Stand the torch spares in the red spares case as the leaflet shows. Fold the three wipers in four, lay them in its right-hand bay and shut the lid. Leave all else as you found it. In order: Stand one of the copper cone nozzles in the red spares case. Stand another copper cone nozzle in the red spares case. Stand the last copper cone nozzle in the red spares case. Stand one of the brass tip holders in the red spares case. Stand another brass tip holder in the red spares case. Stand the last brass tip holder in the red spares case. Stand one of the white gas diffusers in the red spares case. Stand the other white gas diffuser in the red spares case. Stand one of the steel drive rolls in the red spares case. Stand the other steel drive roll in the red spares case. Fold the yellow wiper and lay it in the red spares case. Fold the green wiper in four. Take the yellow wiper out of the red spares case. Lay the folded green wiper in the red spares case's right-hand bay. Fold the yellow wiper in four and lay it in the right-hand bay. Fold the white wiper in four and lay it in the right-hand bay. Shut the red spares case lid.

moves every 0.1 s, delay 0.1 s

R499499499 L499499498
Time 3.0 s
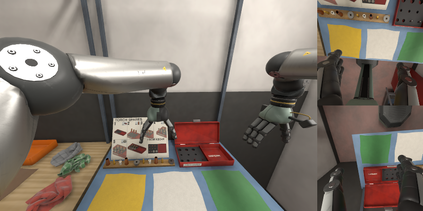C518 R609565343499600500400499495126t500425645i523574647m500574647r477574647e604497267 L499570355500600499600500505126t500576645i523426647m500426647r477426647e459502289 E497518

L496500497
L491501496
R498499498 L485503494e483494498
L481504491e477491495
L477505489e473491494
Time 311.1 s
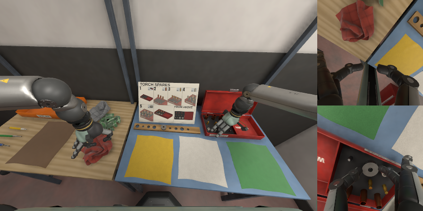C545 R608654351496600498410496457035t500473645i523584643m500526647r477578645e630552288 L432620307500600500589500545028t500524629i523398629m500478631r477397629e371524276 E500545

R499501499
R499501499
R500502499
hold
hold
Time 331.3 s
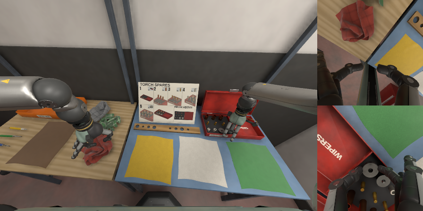C545 R622655351506599489434495425034t500474645i523585642m500525646r477578645e624548294 L432620307500600500589500545028t500524629i523398629m500478631r477397629e371524276 E500545

Rt500499500m500501500
hold
Rt500499500
Rt500496500i500509494m500503500r500512494
Rr500516491
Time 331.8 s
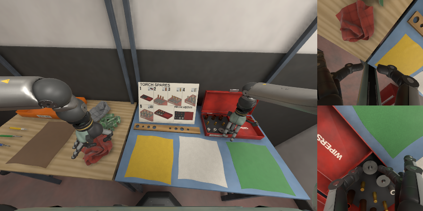C545 R622655351506599489434495425036t500473645i523586642m500526647r477580645e624548294 L432620307500600500589500545028t500524629i523398629m500478631r477397629e371524276 E500545

Ri500509494r500515491
Rt500497500i500508494r500511493
Rt500497500i500507494r500508494
Rt500497500
Rt500497500i500504497
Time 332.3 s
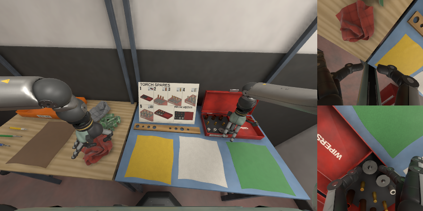C545 R622655351506599488434495425040t500471645i523596635m500528647r477598633e624548294 L432620307500600500589500545028t500524629i523398629m500478631r477397629e371524276 E500545

Rt500496500i500502498
Rr500501499
Ri500504497
Rt500496501i500502498
hold
Ri500504497
Rt500496501i500502498
hold
R501496499i500504497
R500491499
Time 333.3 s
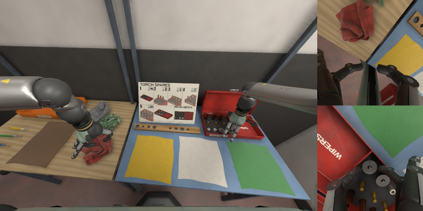C545 R622655351506599489434495425041t500469645i523594636m500528647r477599632e625548294 L432620307500600500589500545028t500524629i523398629m500478631r477397629e371524276 E500545

R498487498500499501500i500506495
R496484497501498502500
R495481496502497502500t500501500i500504496r500501499
R495481495502497502500t500502500r500502498
R494482496502496502500r500503498e504491493
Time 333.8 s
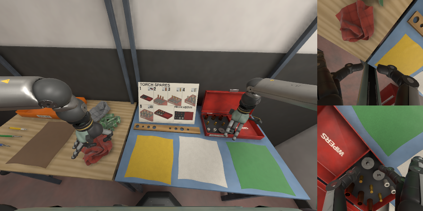C545 R620646349504600491437495422043t500467645i523598634m500529647r477600631e628544289 L432620307500600500589500545028t500524629i523398629m500478631r477397629e371524276 E500545

R494483496502496502500t500502500i500505496e504489492
R496486497502497501500e503492494
R497490497501498501500e501497498
hold
Ri500502498
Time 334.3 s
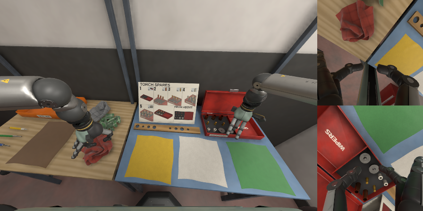C545 R618640349502600494441496419042t500469645i523601630m500529647r477602629e630541286 L432620307500600500589500545028t500524629i523398629m500478631r477397629e371524276 E500545

R500499499
hold
Ri500502498
hold
Rt500498501i500502499m500503501r500499501
Rt500487503i500495504m500513503r500492506
Rt500475504i500487509m500529503r500483512
Rt500463501i500479514m500535501r500477515
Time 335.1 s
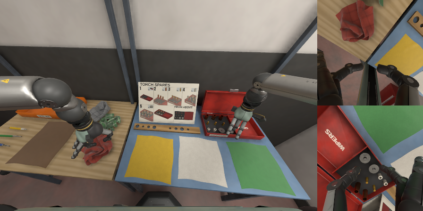C545 R619640348502600494441496419063t500460648i523597634m500540650r477595635e630541286 L432620307500600500589500545028t500524629i523398629m500478631r477397629e371524276 E500545

Rt500466497i500478512m500533497r500479511
Rt500477496i500484508m500521496r500486507
Rt500485496
Rr500497501
Rt500496498
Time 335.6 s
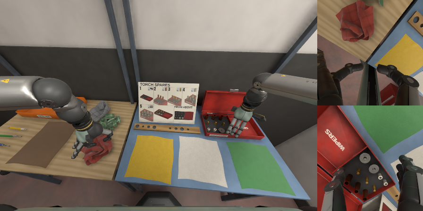C545 R618640348502600494441496419126t500425646i523575646m500573647r477575646e630541286 L432620307500600500589500545028t500524629i523398629m500478631r477397629e371524276 E500545

Rt500500499 Lt500502503i500501501m500498502r500501501
Lt500512511i500508506m500487510r500508506
Lt500530518i500518513m500468517r500518513
Lt500544515i500524515m500460514r500525515
Lt500539507i500522512m500464507r500522512
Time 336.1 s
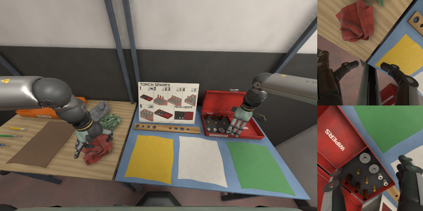C545 R618640348502600494441496419126t500425645i523575646m500573647r477574647e630541286 L432620307500600500589500545079t500548646i523412640m500451647r477412640e371524276 E500545

Lt500526500
Lt500514497m500488498
Li500502501m500494499
Lm500496499
R497499498t500504500i500496500m500496500r500496500 L500500499500499500500t500498499i500504500m500502499r500504500
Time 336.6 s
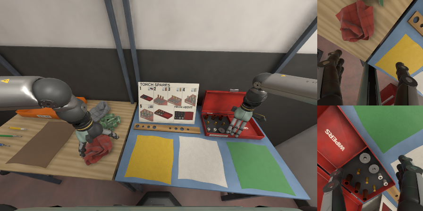C545 R618640348502600494441496419126t500425645i523575646m500573647r477574647e630541286 L432620307500600500589500545126t500575645i523426647m500426647r477426646e371524276 E500545

R493499496500499500500t500507500i500492500m500493500r500493500 L502500499500498500500t500493500i500507500m500508500r500508500
R488498493501498500500t500510500i500490500m500490500r500490500 L504501500500497500500t500490500i500510500m500511500r500510500
R484498492501497500500t500511500i500490500m500490500r500490500 L506502500500495500500t500489500i500510500m500511500r500511500
R480498490501496500500t500509500i500490500m500489500r500489500 L507503500500494500500t500491500i500511500m500511500r500511500
R475499488500496501500t500508500i500489500m500489500r500489500 L508503500501493500500t500492500i500511500m500511500r500511500
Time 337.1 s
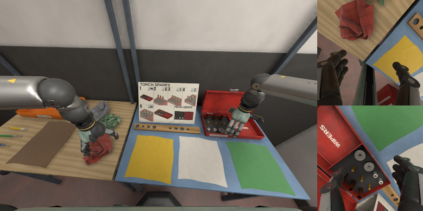C545 R612640345502600495445497417105t500437645i523561647m500560647r477560647e631541284 L435621308500600499586500551104t500563645i523439647m500441647r477440647e373523279 E500545

R470499486500495501500t500506500i500489500m500489500r500489500 L510504500501492500500t500494500i500511500m500511500r500511500
R467498484501494500500t500506500i500489500m500489500r500489500 L511505501500490500500t500494500i500511500m500511500r500511500
R463497483501494501500t500506500i500489500m500489500r500489500 L512505501500489500500t500494500i500511500m500511500r500512500
R461498482501494501500t500507500i500489500m500489500r500488500e496496505 L514505501500489499500t500492499i500511499m500511499r500512500
R460498481501493501500t500509500i500490500m500495500r500495500 L515506501500488499500t500491499i500510499m500504499r500505500
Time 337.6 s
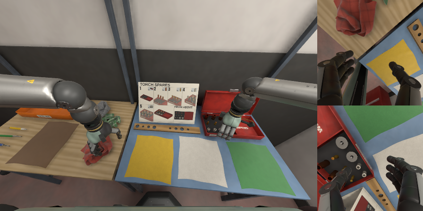C545 R593639337502600497454498411081t500445646i523545647m500544647r477544647e631540284 L441624309500600500575500566080t500555646i523455647m500457647r477456647e379523286 E500545

R459498481501493501500t500510500i500495500m500495500r500495500 L514506501501488500500t500490499i500504500m500504500r500505500
R459498481500493501500t500510500i500496500m500496500r500496500 L514506501501488500500t500490500i500503500m500503500r500503500
R460498481501493501500t500510500 L515506502500488500500t500494500i500500501m500501500r500501500
R460498481501493501500t500501500i500497500e487495515 L514506501500489500500t500495500i500506500m500505500r500505500e515499514
R460498481501493501500t500511498i500492499m500492499r500492499e484494518 L514505501500489499500t500499500i500501500m500501500r500501500e513499511
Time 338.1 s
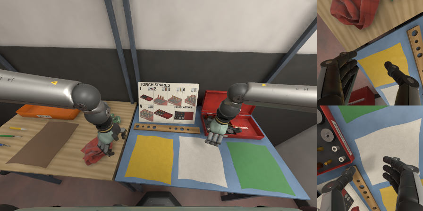C545 R571639327501600499467499406064t500457646i523538647m500538647r477538647e626538290 L450628310499600500558501582065t500544645i523461647m500461646r477461647e387523295 E500545

R460497482501493501500t500501500i500499500m500499500r500500499e481495520 L514505501500488499500t500497500i500501500r500501500
R459498482500493501500t500501500r500500499e479495522 L514506501501488500500t500493500i500502500m500503500r500503500
R458499484500494501500t500499500i500504500m500503500r500504500 L514506501501488500500t500485498i500507499m500507499r500507499
R458499485500495501500t500501500m500502500 L515506502500488500500t500498500i500499500m500499500r500499500
R457499487500496501500r500501501 L514506501500488500500
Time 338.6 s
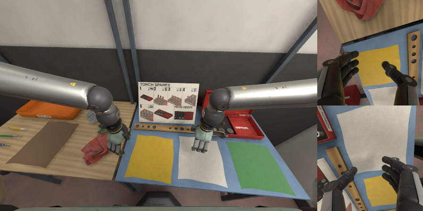C545 R549638318500600500478500402060t500459645i523538647m500537647r477538646e613536302 L458631312500600500537500593050t500534644i523466646m500466646r477466646e395524302 E500545

R458499488500497500500 L513506501500488500500
R458499488500497500500e460497524 L512505501501488499500m500498500r500498500
R457499488500496500500e459497522 L510505500501489499500
R458499488500496500500e459501520 L509507499500490500500
R461500489500497501500e461501515 L509510500500492500500
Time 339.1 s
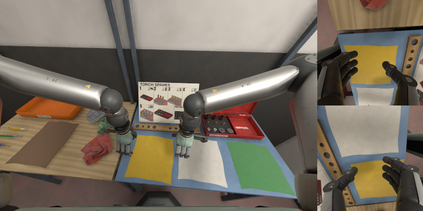C545 R525638311501600500485500401059t500460645i523538646m500537647r477538647e591535315 L464635312500600500516500599060t500539645i523462647m500462646r477462647e401527307 E500545

R466503491500497501500 L509514501500495500500
R472508492 L507519500
R481513494500498500500 L505519500
R491517496500499500500 L502517499
R498517498 L501514499
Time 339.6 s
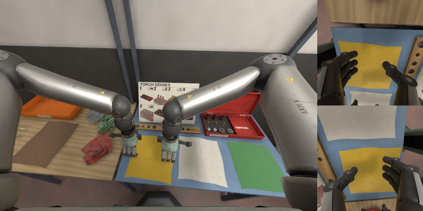C545 R512644308501600500488500401059t500460645i523538646m500537647r477538647e576539320 L467644313500600499512501599060t500539645i523462647m500462646r477462647e406533311 E500545

R501514499 L501511499e502506503
R501509499 L501506498e503502502
L501502499
L500500499
hold
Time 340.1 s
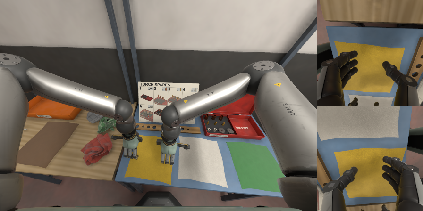C545 R512648308501600500488500401059t500460645i523538646m500537647r477538647e575542321 L467648313500600500512500599060t500539645i523462647m500462646r477462647e407535312 E500545

hold
hold
hold
R502500499 L501499499
hold
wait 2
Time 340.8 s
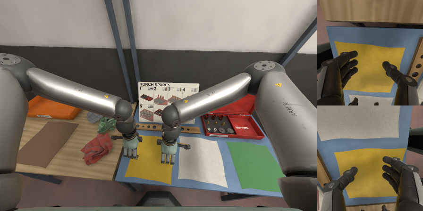C545 R513648308500600500488500401059t500460645i523538646m500537647r477538647e576542321 L467648313500600500512500599060t500539645i523462647m500462646r477462647e407535312 E500545

R500502499 L501503499
R500506499 L501507500
R501511499 L500511500
R501514499 L500514500
R500515499 L501516500501499500500
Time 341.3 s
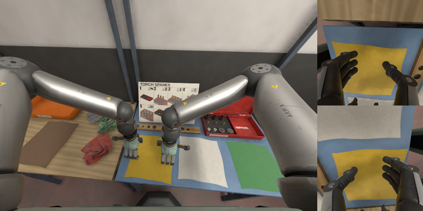C545 R513653308500600500488500401059t500460645i523538646m500537647r477538647e575546321 L467653313500600500512500599060t500539645i523462647m500462646r477462647e408538313 E500545

R500514499 L501516499
R501514499 L500515500
R501514500501500501500 L500515499
R501511499 L501512499
R501507499 L501508499e499511501
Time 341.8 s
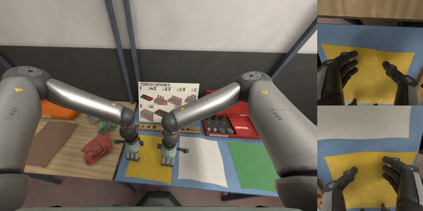C545 R513660308500600500488500401059t500460645i523538646m500537647r477538647e575552322 L467661314500600500511500599060t500539645i523462647m500462646r477462647e409545315 E500545

R500504499 L500504499
hold
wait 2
R501499499
R501500499 L501500499
R500501499 L501501499
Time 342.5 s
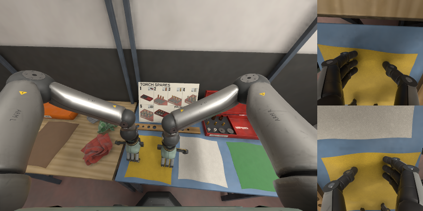C545 R513662308500600500488500401059t500460645i523538646m500537647r477538647e574553322 L467663314500600500511500599060t500539645i523462647m500462646r477462647e409547315 E500545

R500502499 L500502499
R500502499 L500502499
R501502499 L500502499
R501502499 L500502499
R500502499 L501502499
